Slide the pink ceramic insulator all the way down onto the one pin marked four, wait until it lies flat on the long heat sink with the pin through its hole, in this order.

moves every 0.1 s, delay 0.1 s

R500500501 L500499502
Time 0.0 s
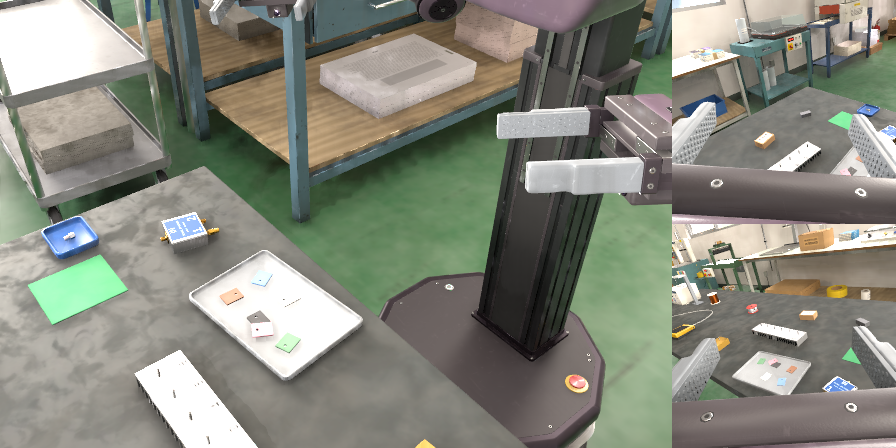C538 R473590476481507402403512520110e548615570 L533571361400507503505523597110e647595413

R500501501 L500501502
R500506502e499507500 L500506501e500507500
R501513502e500515500 L501513501e500514499
R501519501e500520500 L501518501e500519499
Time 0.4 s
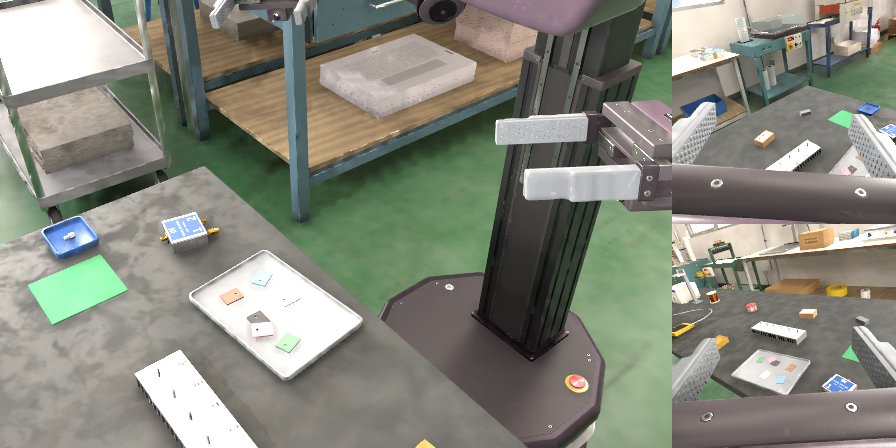C538 R473593476481507402403513520110e548618570 L533575361400507503505523597110e647599413

R500523501e501520500 L500522502e500521501
R500525501e502520500 L500524502e500521502
R500522502e501520500 L500521501e500520500
R500519502e499520500 L500519501e500520499
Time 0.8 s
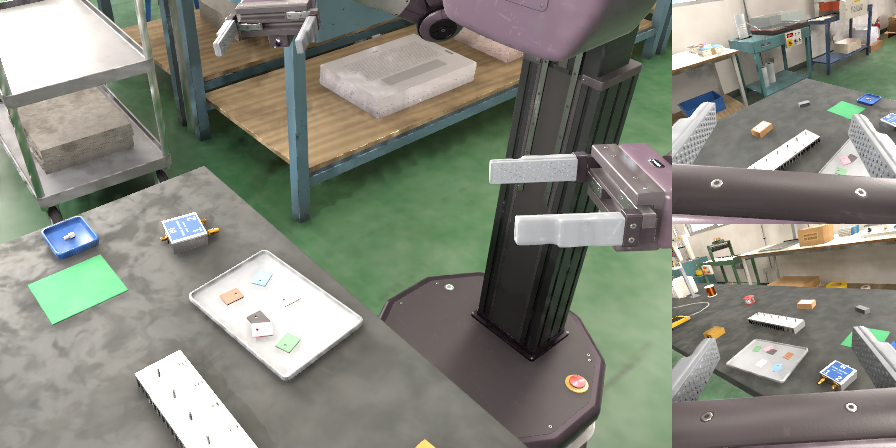C538 R473603476481507402403512520110e549624570 L533584361400507503505523597110e648606413

R500518501e499520500 L500518502e500520499
R501519501e499520500 L501518502e500520500
R501520501e500520500 L501519501e500520500
R500519502e500520500 L500519501e500520499
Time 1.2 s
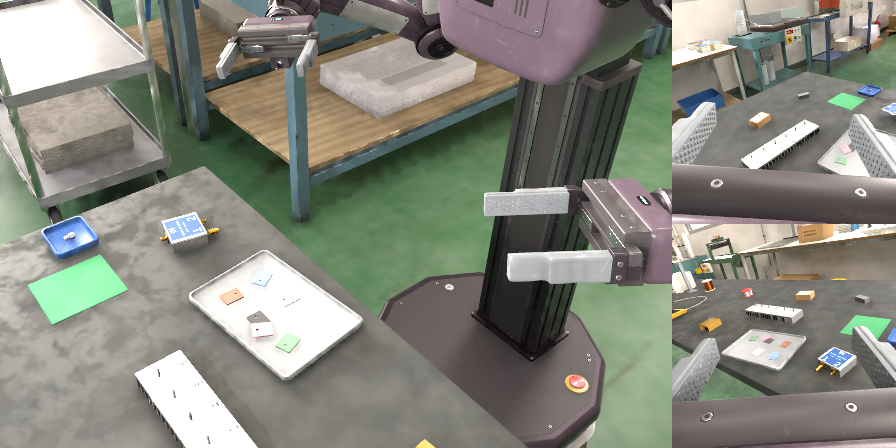C538 R473613476481507402403512520110e549636570 L533594361400507503505523597110e648617413

R500519502e499520500 L500518501e500519499
R500519501e499520500 L500518501e500519499
R500519501e499520500 L500518502e500519499
R500517501e498521500 L500516502e499520499
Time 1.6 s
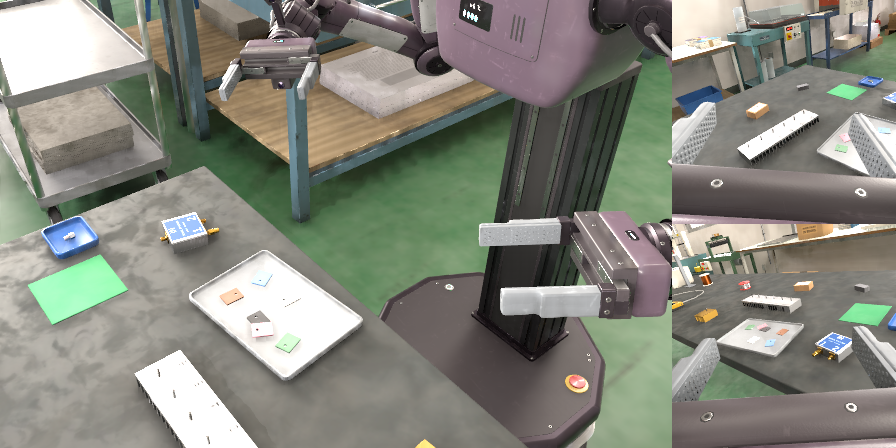C538 R473621476481507402403512520110e549644570 L533603361400507503505523597110e648626413

R500512501e496520500 L501511501e499518497
Re497511500 L501504501
hold
hold
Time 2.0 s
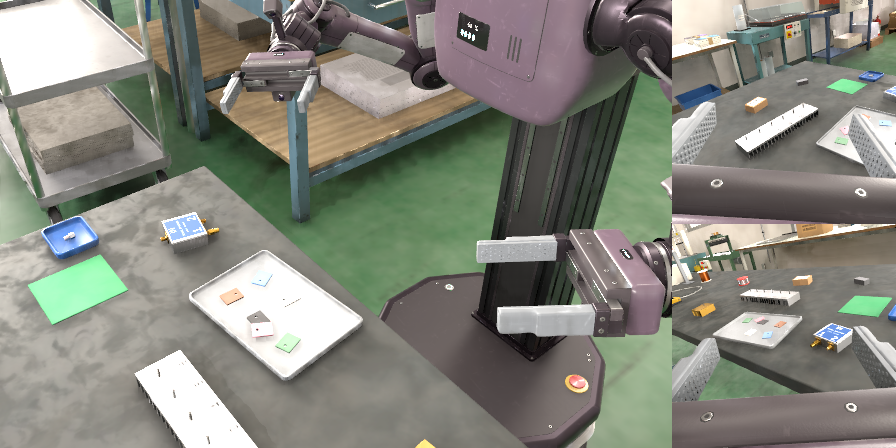C538 R472624476481507402403512520110e548650570 L533606361400507503505523597110e647630412

hold
hold
R501499491501499500493
R502497479502499500500
R502495466503499500500
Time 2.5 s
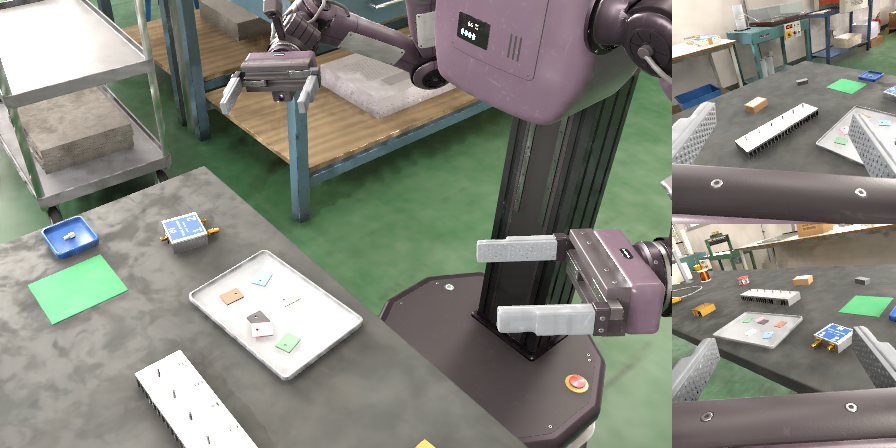C538 R473624473482508402403512519110e544651569 L533606361400507503505523597110e647630413

R502494457504498500500 L500500501
R503495454506496500500e455510476
R503496454507496499493e451508471
R503497454508496500500e450503468
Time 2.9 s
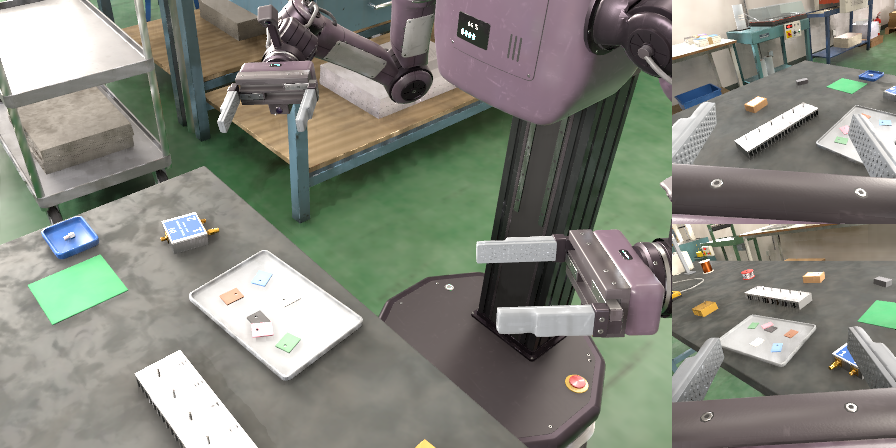C538 R474622453486516402402511516097e526655559 L533606361400507503505523597110e647630413

R503497453509495500493e449497464
R503499453511494500500e448491459
R503501454512494501493e451486456
R503503454512493501500e455481454
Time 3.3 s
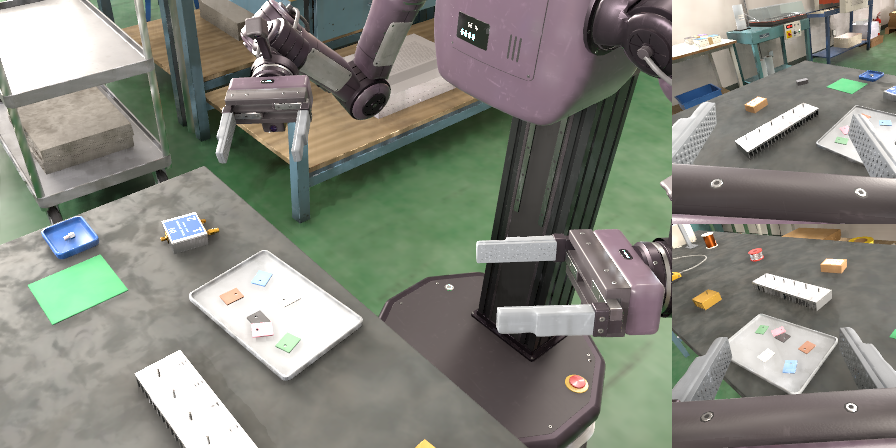C538 R475622431494530405401509510083e504652541 L533606361400507503505523597110e647630413

R504505455513492501493e453472457
R504507457515492502500e449462465
R502510460515492503493e455458467
R502514464515492503500e465458467
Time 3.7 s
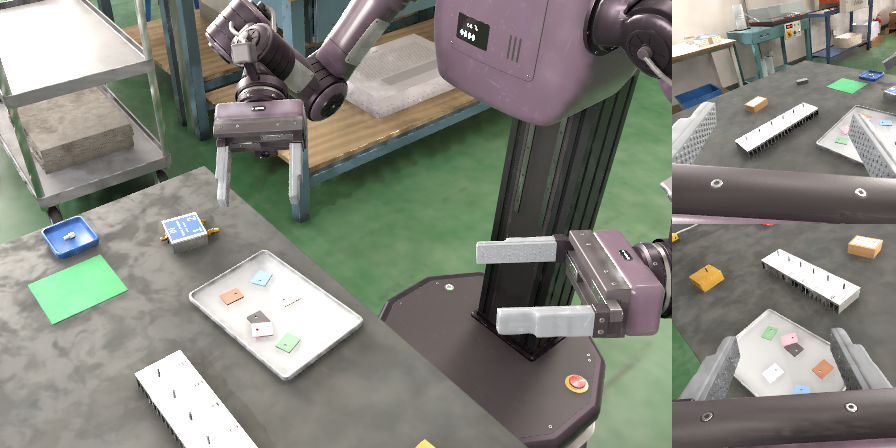C538 R477625411503550413400505499069e484637524 L533606361400507503505523597110e647630413

R503517467515492503493e473458467
R502522471514492503500e482461468
R502528475514492504493
R502531482511494503500
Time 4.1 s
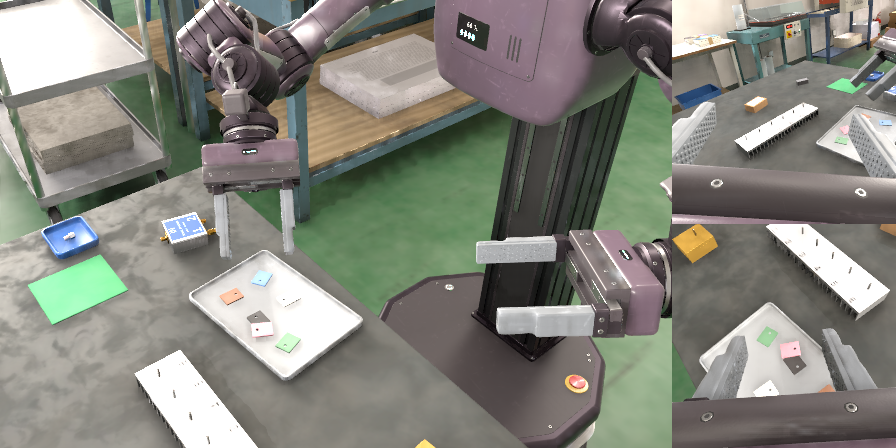C538 R477634396510568427401502488055e476620510 L533606361400507503505523597110e647630413

R502531489508496502493
R501525495504497502500
R500515499501499501493
R501506501
